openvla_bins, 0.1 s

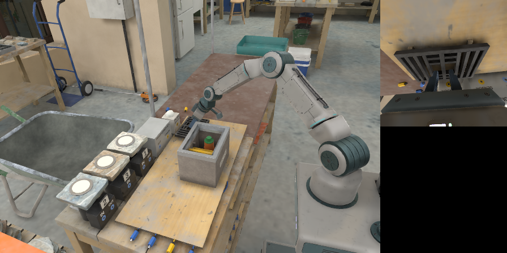R 13 -14 1452, -42 63 66, -38 54 -75, 26. Base. Camera 867, -6 -82 -57

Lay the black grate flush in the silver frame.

128 131 130 128 128 128 60 128 128 128
